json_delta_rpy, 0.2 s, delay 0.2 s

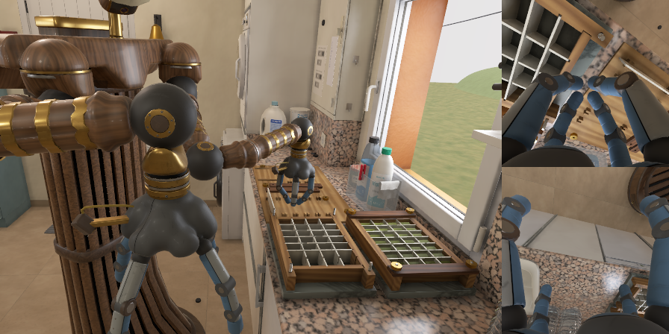R 615 -469 323, 0 0 -100, 0 100 0, 195, tips 0 -110 179, 109 0 179, 0 109 179, -109 0 179. L 543 322 135, -1 0 -100, -95 -31 1, 18, tips 0 19 179, 18 0 178, 0 -19 178, -18 0 179. Base. Camera 895 -788 697, -41 84 -35, 89 45 4

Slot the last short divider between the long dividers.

{"left": {"position": {"x": -34.2, "y": 32.4, "z": 1.6}, "rotation": {"roll": -0.2, "pitch": -0.4, "yaw": -10.9}}}
